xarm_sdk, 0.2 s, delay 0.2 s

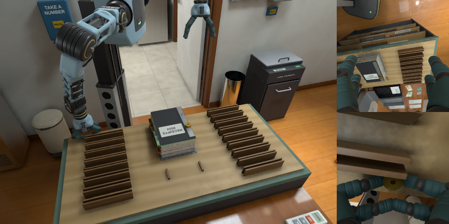R -57 -459 4, 0 0 -100, -83 -56 0, 17, tips 19 -16 107, 19 17 107, -19 5 101, -19 -5 101. L 418 -71 372, 5 -23 -97, 97 23 0, 112, tips 19 66 131, 19 -66 131, -19 -66 131, -19 66 131. Base. Camera 449 -1105 768, -14 75 -65, 99 16 -2
right.set_servo_cartesian([-57.3, -459.1, 4.4, 180.0, -0.3, -55.9])
right.set_gripper_position(131)
right.move_thumb(18.5, -16.3, 106.7)
right.move_index(18.6, 17.1, 107.4)
right.move_middle(-18.6, 5.2, 100.9)
right.move_ring(-18.6, -5.1, 100.8)
left.set_servo_cartesian([418.4, -70.7, 371.8, -179.9, 13.3, 103.2])
left.set_gripper_position(850)
left.move_thumb(18.6, 66.1, 131.0)
left.move_index(18.6, -66.1, 131.0)
left.move_middle(-18.6, -66.1, 131.0)
left.move_ring(-18.6, 66.1, 131.0)
base.move(0.0, 0.0, 0.0)

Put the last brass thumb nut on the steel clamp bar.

right.set_servo_cartesian([-44.2, -441.9, 38.8, 179.6, 0.5, -45.9])
right.set_gripper_position(18)
right.move_thumb(18.6, -2.9, 98.5)
right.move_index(18.6, -4.3, 90.0)
right.move_middle(-18.6, -2.5, 96.5)
right.move_ring(-18.6, 2.3, 96.5)
left.set_servo_cartesian([418.4, -70.7, 371.7, -179.9, 13.4, 103.2])
base.move(0.1, 0.0, 0.0)
